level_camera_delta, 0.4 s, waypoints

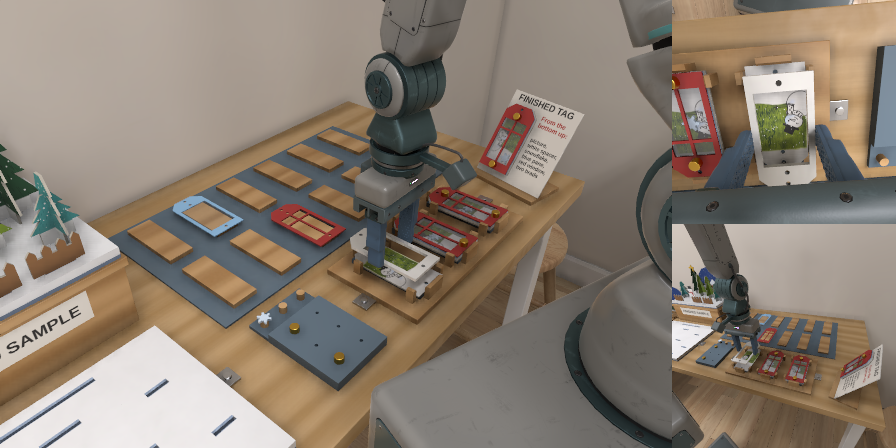R 76 443 577, 0 100 0, -65 0 -76, 56. Base. Camera 496, 0 58 82, 100 -1 0

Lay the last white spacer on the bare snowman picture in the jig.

R506502500500500500497 B500500500
